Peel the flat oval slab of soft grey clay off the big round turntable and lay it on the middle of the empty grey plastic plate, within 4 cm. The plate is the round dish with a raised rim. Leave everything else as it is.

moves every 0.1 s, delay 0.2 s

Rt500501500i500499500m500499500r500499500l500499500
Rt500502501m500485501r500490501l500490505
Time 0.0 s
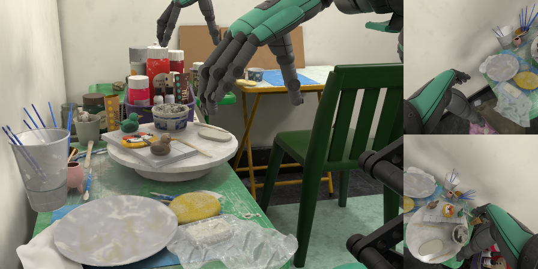C520 R491532488501600501402501478096t515488623i521606624m504606625r487607622l472604602e562510559 L513534378499600500597501523096t515512623i521394624m504394625r488393622l472396602e589522327

Ri501486503m500483501r499483503l497485507
Ri502483503m499484501r498483502l496485506
Ri501483503m499487501r499483501l497484505
Ri500483501m500488501r500483499l499486503
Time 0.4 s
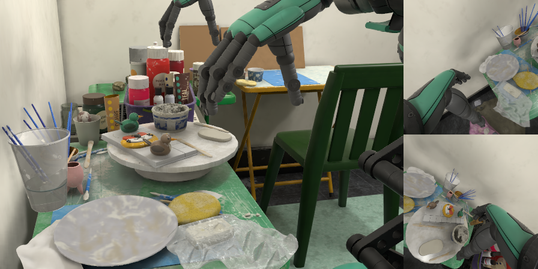C520 R491532488501600501402501478093t515490624i521602625m504594626r487597623l471596607e562510559 L513534378499600500597501523096t515512623i521394624m504394625r488393622l472396602e589522327

Ri499483500m500488500r501483498l501488502
Ri499483499m500487499r501485498
Ri499485498m500487499r501487498l502496500
Ri499490498m501488499l501497499
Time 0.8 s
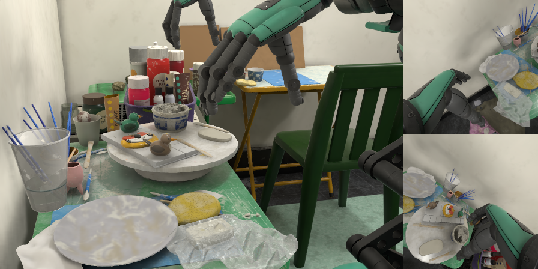C520 R491532488501600501402501478073t515490624i522578628m503579627r486575623l468577612e562510559 L513534378499600500597501523096t515512623i521394624m504394625r488393622l472396602e589522327

Rm501492499
Ri500498499r500499500l501497499
Rl502495499
Rl502495499
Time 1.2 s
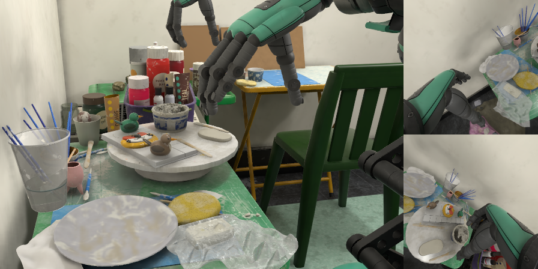C520 R491532488501600501402501478058t515490624i521563626m504563626r487563621l470572611e562510559 L513534378499600500597501523096t515512623i521394624m504394625r488393622l472396602e589522327

R501505498500499500500l502495499
R504512495500496500500l501497499
R507523492500492501500
R510532488499488501500
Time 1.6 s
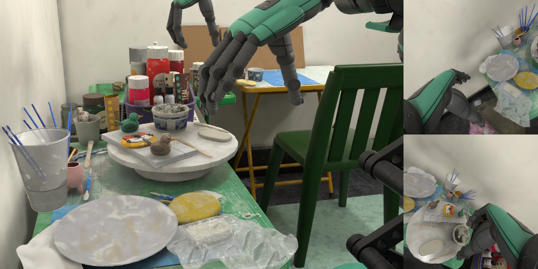C520 R491533488501600501403501477057t515490624i521562625m504563626r487563621l472566610e562510559 L513534378499600500597501523096t515512623i521394624m504394625r488393622l472396602e589522327

R511537487499484501500
R510537487499482502500
R509537489498481502500
R508537490498481502500
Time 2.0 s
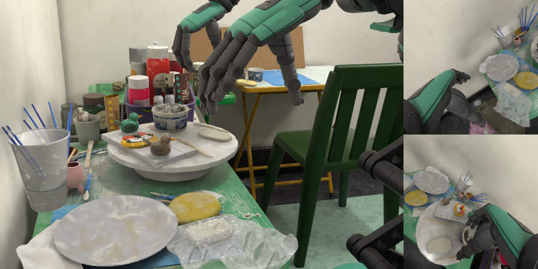C520 R495544484499600500408500462057t515490624i521562625m504562626r487563621l472565609e566509562 L513534378499600500597501523096t515512623i521394624m504394625r488393622l472396602e589522327

R507539491499482502500
R507540492499483501500
R505535494499487501500
R502526497499492501500
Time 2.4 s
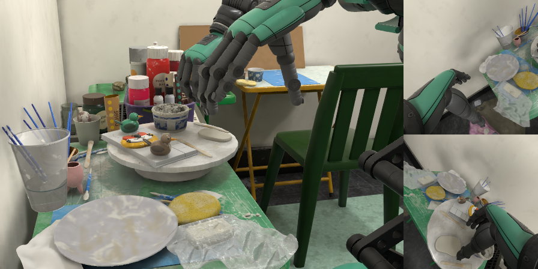C520 R499562479497600498423496436057t515490624i521562625m504562626r487563621l472565609e569509563 L513534378499600500597501523096t515512623i521394624m504394625r488393622l472396602e589522327

R500515499500496501500
R500506500500498500500
hold
R500500500
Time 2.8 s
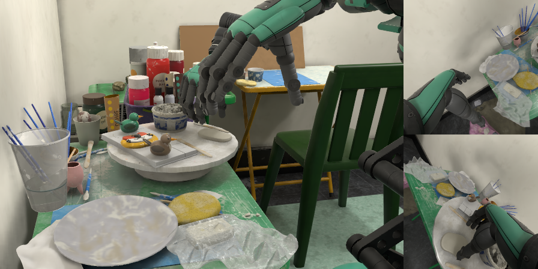C520 R500572478496600497431495428057t515490624i521562625m504562626r487563621l472565609e569512563 L513534378499600500597501523096t515512623i521394624m504394625r488393622l472396602e589522327

hold
R501505501
R503512503
R504519504
R503521503
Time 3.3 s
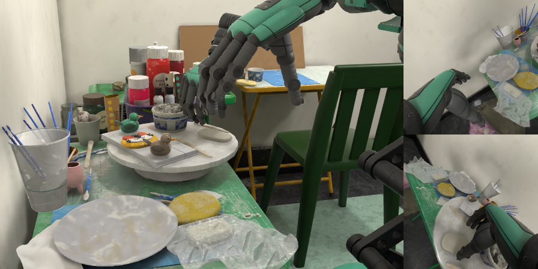C520 R500573478497600496431495428057t515490624i521562625m504562626r487563621l472565609e569513563 L513534378499600500597501523096t515512623i521394624m504394625r488393622l472396602e589522327

R501519502
R500515501
R500509500
hold
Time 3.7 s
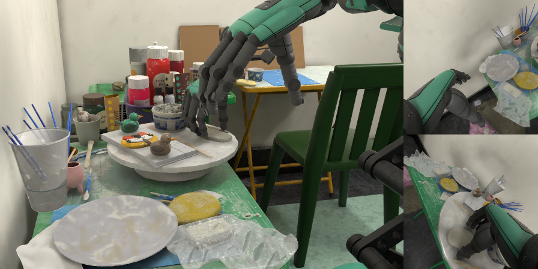C520 R501581479497600496431495428057t515490624i521562625m504562626r487563621l472565609e570514563 L513534378499600500597501523096t515512623i521394624m504394625r488393622l472396602e589522327

hold
Rt500502501m500499500l500499500
Rt501508501i500496500m500495500r500495500l500495500
R500501500
Ri500495500m500495500r500495500l500495500
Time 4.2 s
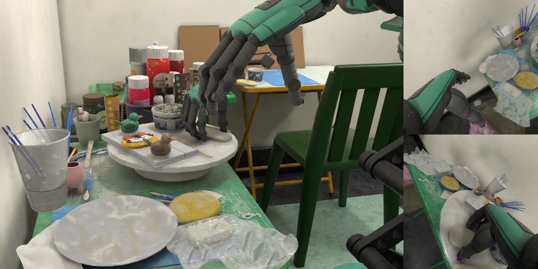C520 R501582479497600497431495428057t514490623i521562625m504562625r487563621l472564609e570515562 L513534378499600500597501523096t515512623i521394624m504394625r488393622l472396602e589522327

Rt499509501i500495500m500495500r500495500l500495500
Ri500495500m500494500r500495500l500495500
Rt499508501i500495500m500494500r500495500l500495500
R500501501t499505501i500494500m500493499r500495500l500494500
